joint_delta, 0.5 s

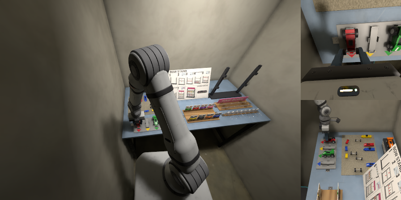R joints -33 33 127 0 20 27, 405 223 856, -1 0 -100, 10 -100 0, 43. Torso joints 532. Base. Head -3 48. Camera 3 146 1563, 67 -3 -74, -5 -100 0

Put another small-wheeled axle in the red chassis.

R499512505502482516490 B500500500
